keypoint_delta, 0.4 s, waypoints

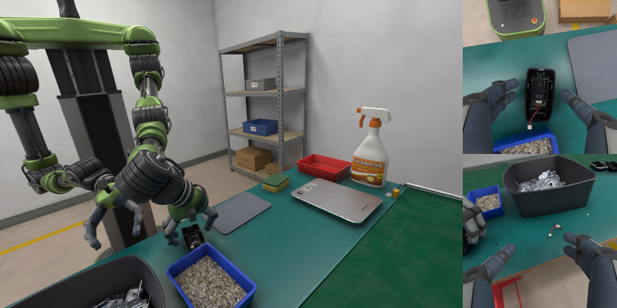R -321 337 419, 32 56 -77, -93 0 -38, 74, tips 0 -46 146, 12 45 147, -12 45 147. L -135 356 437, -13 94 32, 92 0 38, 67, tips 0 42 145, 12 -41 147, -12 -44 147. Camera 390, -3 33 94, 100 9 0

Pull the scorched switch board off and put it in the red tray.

R500500500504500502496500499t500500500i500500499m500500499 L505466486455516433536506431t500480500i500519500m500518500
